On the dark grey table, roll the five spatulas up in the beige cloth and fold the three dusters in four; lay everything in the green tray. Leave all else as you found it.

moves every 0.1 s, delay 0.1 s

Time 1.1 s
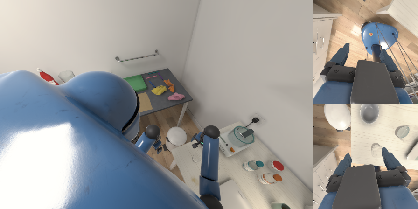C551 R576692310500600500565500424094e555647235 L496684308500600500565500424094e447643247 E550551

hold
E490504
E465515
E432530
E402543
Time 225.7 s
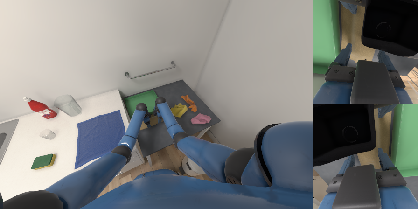C552 R503707371490599495459500591072e536641299 L481707361510599504542500409082e457642281 E490552

R500512500 L500512500
R500510500 L500510499
R500507500 L500507499
hold
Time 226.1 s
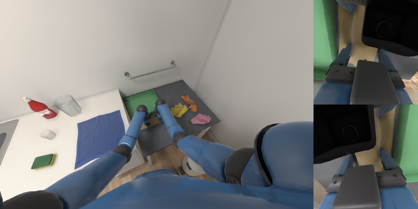C552 R503712371490599495459500591082e535641300 L480712361510599504542500409082e457641282 E490552

L501501500
hold
R500500500
hold
R500500500500500500497 L499499500500500500497
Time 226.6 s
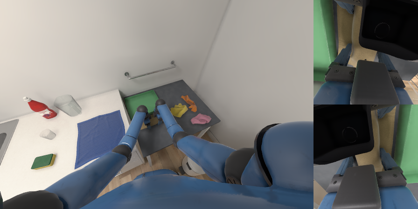C552 R503712371490599495459500591082e535641300 L481712361510599504542500409082e457641282 E490552

R500500499500500500496 L499499500500500500496
L500500500
hold
R500499500500500500497 L500500500500500500497
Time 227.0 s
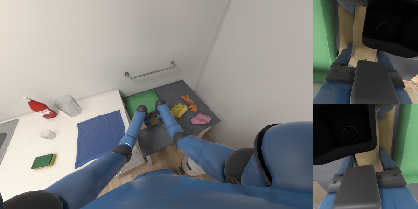C552 R503713371490599496459500591078e535641300 L481712362510599504542500409078e457641282 E490552

hold
R500500500500500500497 L500499500500500500497
R500500500
R500499500500500500497 L500500499500500500497
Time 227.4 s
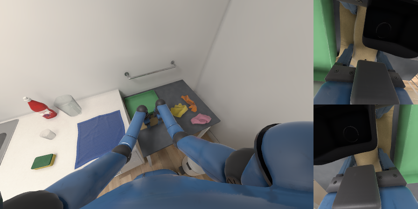C552 R503713371490599495459500591072e535641300 L481712362510599504542500409072e457641282 E490552

hold
R500500500500500500497 L500500500500500500497
hold
R500500500500500500497 L500499500500500500497
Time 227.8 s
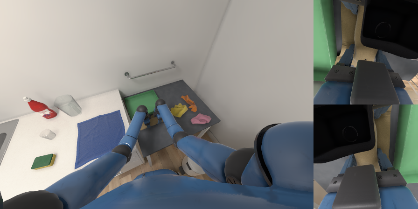C552 R503712371490599495459500591066e535641300 L481712362510599504542500409066e457641282 E490552

hold
R500500499500500499497 L500500499500500500497
hold
L500501500500500500497
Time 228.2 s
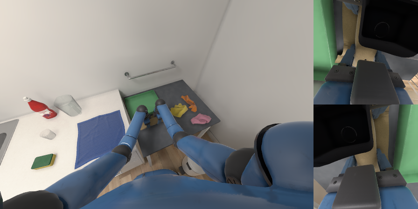C552 R503712371491599496459500591062e535641300 L481712361510599504542500409061e457641282 E490552

hold
hold
hold
hold
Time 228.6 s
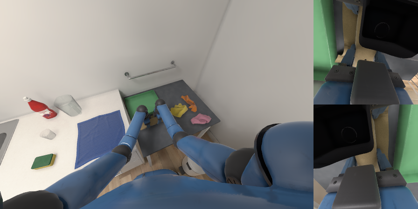C552 R503712371491600496459500591062e535641300 L480712362510599504542500409059e457641282 E490552

R500500500
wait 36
R500500500500500500497 L500500500500500500497
hold
hold
hold
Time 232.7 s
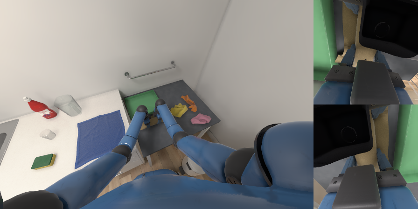C552 R503712371491599496459500591062e535641300 L480712361510599504542500409059e457641282 E490552

R500501499499499500497 L501501499500500500497
hold
R500500499500500500497 L500500500500500500497
hold
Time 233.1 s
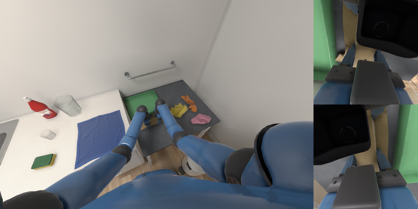C552 R502712372490599496459499591061e535640300 L480712362509599506542501409057e457641282 E490552

L503502494498501500497
hold
L504500491499501500497
hold
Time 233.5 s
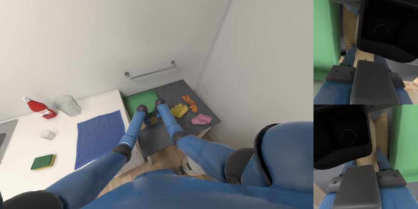C552 R502712372490599498459498591061e536640299 L481712362509599506542502409056e457641281 E490552

hold
hold
hold
hold
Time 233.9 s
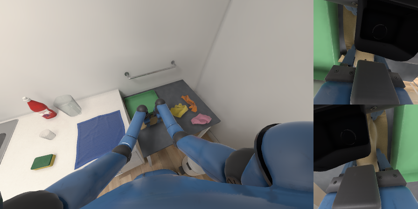C552 R502712372490599497459498591061e536640299 L481712362509599506541502409056e457641281 E490552

hold
hold
hold
hold
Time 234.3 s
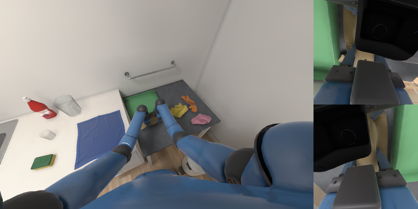C552 R502712372490599498459498591061e536640299 L481712362509599506541502409056e457641281 E490552

hold
L502502492
hold
hold
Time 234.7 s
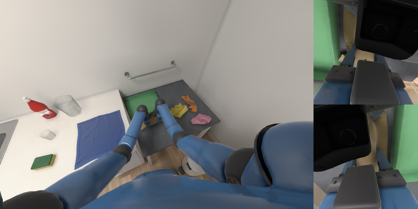C552 R502712372490599498459498591061e536640299 L481712362509599506541502409056e457641281 E490552

hold
hold
hold
hold
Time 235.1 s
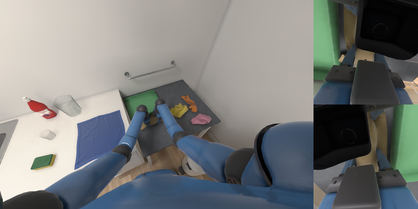C552 R502712372490599498459498591061e536640299 L481712362509599506541502409056e457641281 E490552

hold
hold
hold
hold
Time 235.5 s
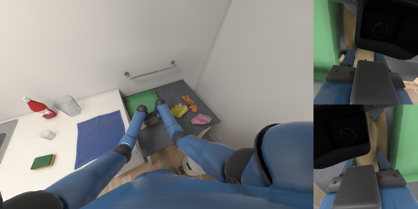C552 R502712372490599498459498591061e536640299 L480712362509599506541502409056e457641281 E490552

hold
hold
hold
hold
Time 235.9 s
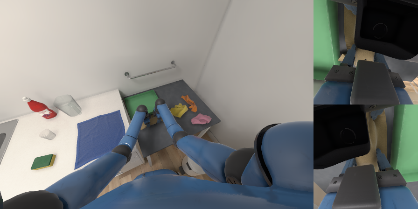C552 R502712372490599497459498591061e536640299 L480712362509599506541502409055e457641281 E490552

hold
hold
hold
hold
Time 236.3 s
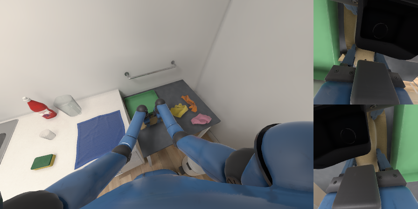C552 R502712372490599498459498591061e536640299 L480712362509599506541502409056e457641281 E490552

L503501492498500499497
hold
hold
L503501492498500500500
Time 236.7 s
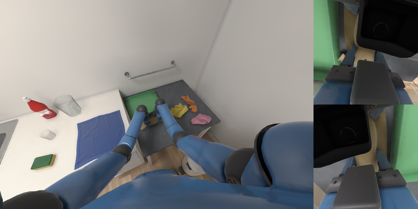C552 R502712372490599498459498591061e536640299 L481712362510599506542501409056e457641281 E490552

hold
hold
hold
hold
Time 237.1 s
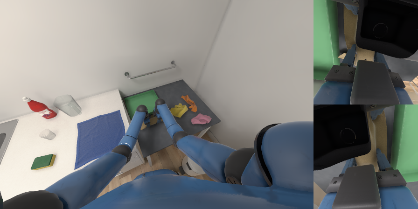C552 R502712372490599497459498591061e536640299 L481712362509599506542501409055e457641281 E490552

R503501493
hold
L502502494
hold
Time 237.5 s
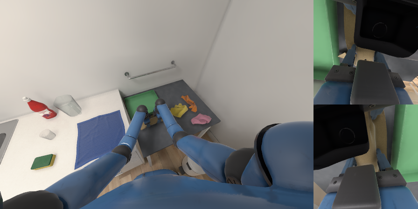C552 R502712372490599497458499591061e536640299 L481712362509599506542501409055e457641281 E490552

hold
hold
hold
hold
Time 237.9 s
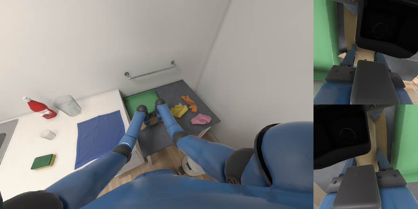C552 R502712372490599497458499591061e536640299 L481712362510599505542501409055e457641281 E490552

hold
hold
hold
hold
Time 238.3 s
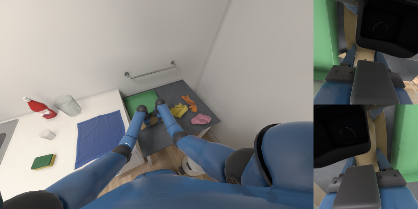C552 R502712372490599497458498591061e535640299 L481712362509599505542501409055e457641281 E490552

hold
hold
hold
hold
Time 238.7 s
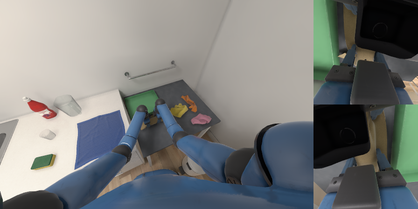C552 R502712372490599497458499591061e535640299 L481712362509599506542501409055e457641281 E490552

hold
L502501495498500500497
hold
hold
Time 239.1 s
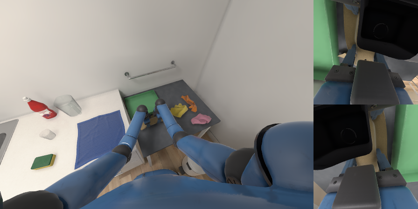C552 R502712372490599497458498591061e535640299 L481712362509599505542501409055e457641282 E490552

hold
hold
hold
hold
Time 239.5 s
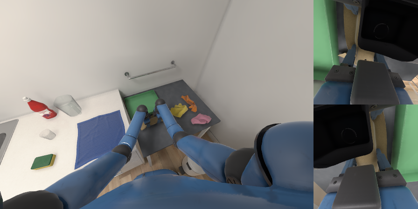C552 R502712373490599498458498591061e535641300 L480712362509599505542501409055e457641282 E490552

L502502494
hold
hold
hold
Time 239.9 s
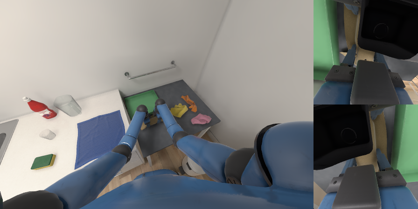C552 R502712372490599497458499591061e535640300 L480712362509599505542501409055e457641282 E490552

hold
hold
hold
hold
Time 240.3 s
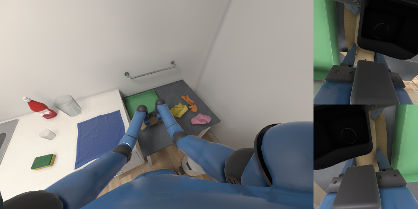C552 R502712372490599497458499591061e535640300 L481712362509599505542500409055e457641282 E490552

hold
R502501495498500500508 L501501496499500500496
L501502495499500500508
R503501492498500499500
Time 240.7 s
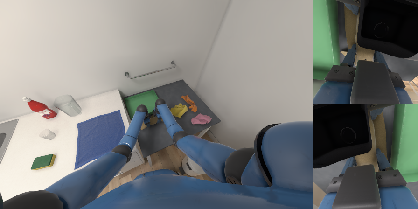C552 R502712372490599497458499591061e536640299 L481712362509599506542501409055e457641281 E490552

hold
hold
L501502496499501499508
hold
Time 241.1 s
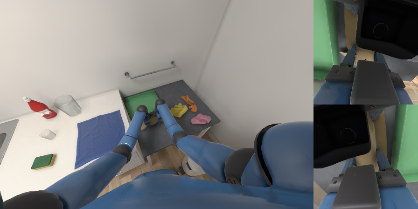C552 R502712372490599497458499591061e535640300 L481712362509599506542501409055e457641281 E490552

L501501496499500500500
hold
hold
hold
hold
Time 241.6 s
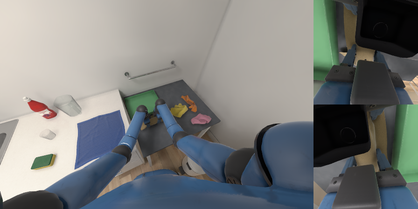C552 R502712372490599497458499591061e535640300 L481712362510599506542501409055e457641281 E490552

hold
hold
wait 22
R502499495499500499509 L501500496499500500509
R502498495 L501498496
